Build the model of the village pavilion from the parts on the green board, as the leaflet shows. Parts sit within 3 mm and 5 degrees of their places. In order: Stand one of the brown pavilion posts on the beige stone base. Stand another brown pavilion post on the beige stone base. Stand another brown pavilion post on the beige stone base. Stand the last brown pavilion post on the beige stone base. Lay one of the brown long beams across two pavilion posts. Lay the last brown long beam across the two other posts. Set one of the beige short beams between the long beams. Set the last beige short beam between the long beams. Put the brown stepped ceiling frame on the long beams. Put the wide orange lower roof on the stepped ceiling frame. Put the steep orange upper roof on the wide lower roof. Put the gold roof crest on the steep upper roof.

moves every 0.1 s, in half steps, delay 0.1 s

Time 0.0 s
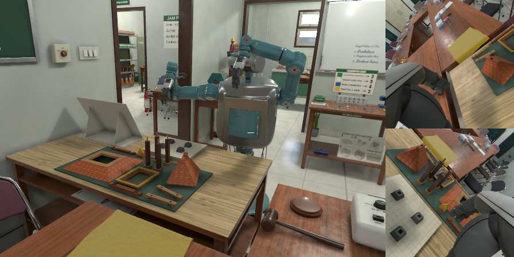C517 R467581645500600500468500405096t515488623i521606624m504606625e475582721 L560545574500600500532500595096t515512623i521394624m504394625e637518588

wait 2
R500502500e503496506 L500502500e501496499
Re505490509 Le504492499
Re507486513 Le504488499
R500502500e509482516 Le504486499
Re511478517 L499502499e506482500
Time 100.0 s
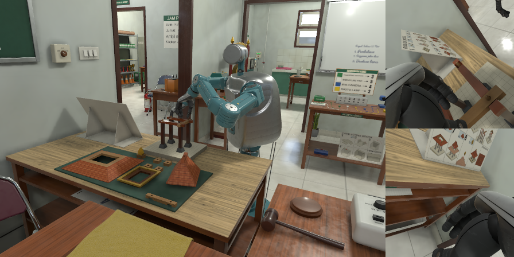C517 R478631704500600500400500490029t515525624i521569625m504569625e534569771 L493591598500600499587500451029t515475624i521431626m504431625e544573527

L462514404500470503500
L461524400500468503500
L461528403500468503500
L461530403498468504500
L461530403497468503500
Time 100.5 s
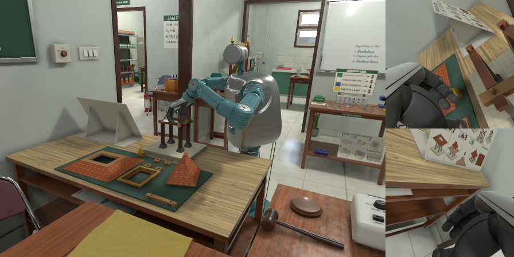C517 R478631704500600500400500490029t515525624i521569625m504569625e534569771 L483596572498600499597502477029t515475624i521431626m504431625e556572519

L462530404497470503500
L463532403498470504500e526494489
L466532403500468503500
L471532401500466503500
L473534402498466504500
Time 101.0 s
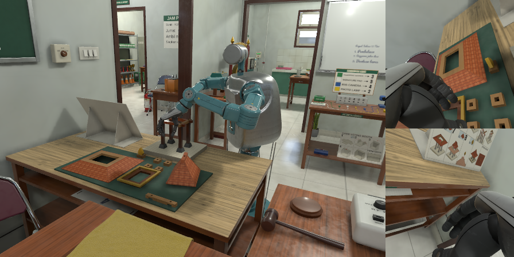C517 R478631704500600500400500490029t515525624i521569625m504569625e534569771 L474605545496600497600504506029t515475624i521431626m504431625e564572517

L478534400498464504500
L482536399498464504500
L486536401498462504500
L490536402498462504500
L496536402498462504500
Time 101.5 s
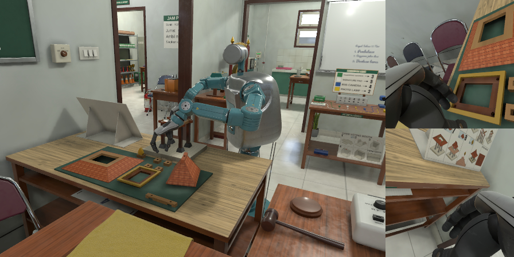C517 R478631704500600500400500490029t515525624i521569625m504569625e534569771 L469614518495600495592507539029t515475624i521431626m504431625e566574516

L499536405498462504500
L503538407497462503500
L506536410497464503500e490506504
L508536410498464504500
L510536408498462504500
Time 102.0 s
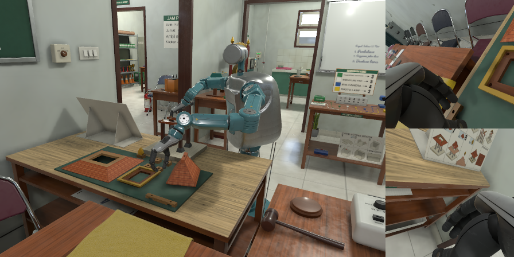C517 R478631704500600500400500490029t515525624i521569625m504569625e534569771 L471624492494600492573510567029t515475624i521431626m504431625e565576517

L510540408498462504500
L510540414498464504500
L508540435500472503500
L504536458499480501500
L499522479
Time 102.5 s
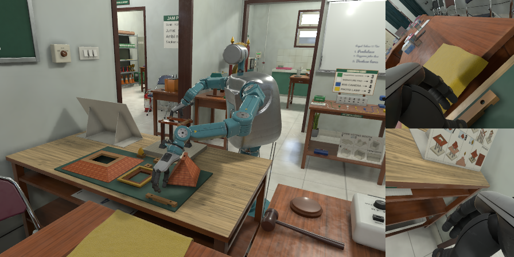C517 R478631704500600500400500490029t515525624i521569625m504569625e534569771 L474635471494599490549511586029t515475624i521431626m504431625e558581520

L500508494
hold
L500500500
hold
hold
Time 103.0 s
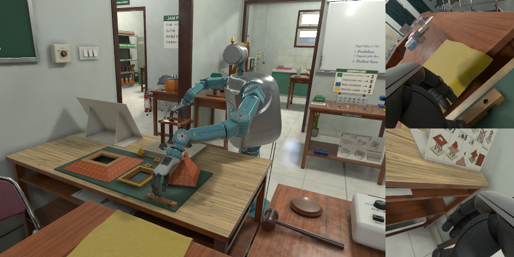C517 R478631704500600500400500490029t515525624i521569625m504569625e534569771 L474637469495599489547512587029t515475624i521431626m504431625e556582522

L500510500i500502500
L500520500t500496499i500504499m500502499
L499528501t500499500i500501500m500501500
L499528501m500501500
L500528500i500499500
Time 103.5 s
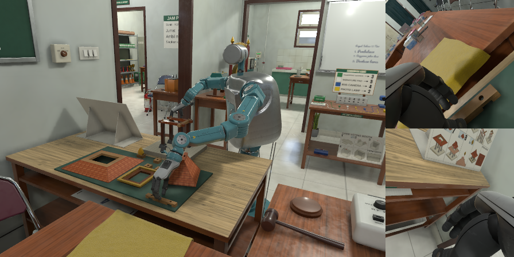C517 R478631704500600500400500490029t515525624i521569625m504569625e534569771 L474641469495599489547512587025t515473624i521434625m504432625e556584523

L501524499
L500514500
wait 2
Lt501498500i500503500m500503500
Lt501496500i500505500m500505500
Lm500505500
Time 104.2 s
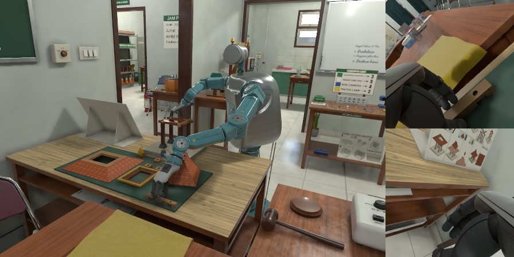C517 R478631704500600500400500490029t515525624i521569625m504569625e534569771 L474644469494599489547512587025t515474624i521433625m504433625e554585524

Li500505500m500505500
Lt500496500i500505500m500505500
Li500505500m500505500
Lt500499500i500505500m500505500
Lt501498499i500502499m500501499
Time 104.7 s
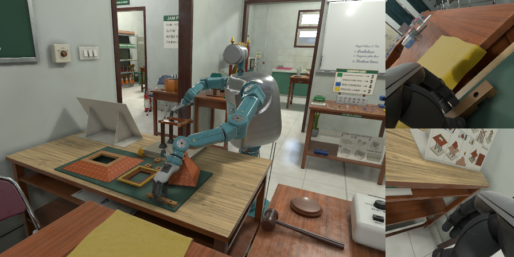C517 R478631704500600500400500490029t515525624i521569625m504569625e534569771 L474644470494599490547512587016t515471624i521440626m504440626e554585524

L500504500t501495499i500503499
L500494500
R500500500 L500482500t501493499i500503499m500502499
L499472499
L500470500
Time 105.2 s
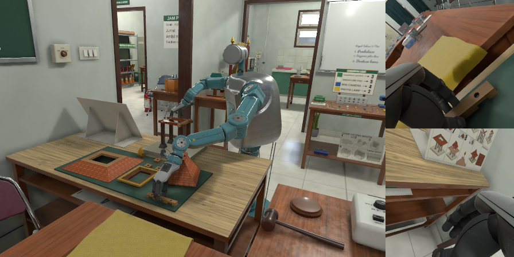C517 R478631704500600500400500490029t515525624i521569625m504569625e534569771 L474643469495599489547512587015t515470624i521441626m504440625e555585523

L501482499
L500494500
hold
hold
L494490522501506501500
L484478548501516501500
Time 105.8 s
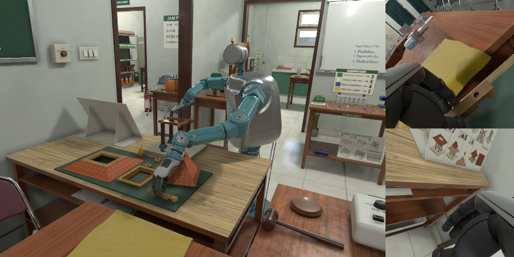C517 R478631704500600500400500490029t515525624i521569625m504569625e534569771 L474639469494599489547512587014t515470624i522441626m504440625e556583522

L478466573500524500500e520482486
L472458590501530499500
L470452597501534499500
L470454600501536499500
L470452600501534499500
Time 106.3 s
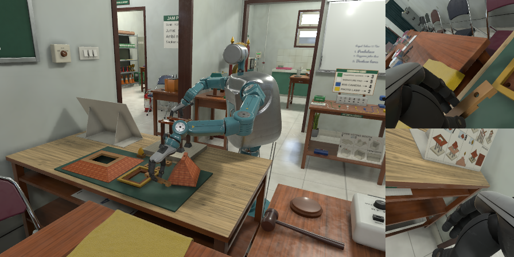C517 R478631704500600500400500490029t515525624i521569625m504569625e534569771 L467629489492599491566512574014t515470624i522441626m504440625e560580520

L470452600501534499500
L473454600501534499500
L476454600503534500500
L480454601503534500500e480488505
L484454603501534499500
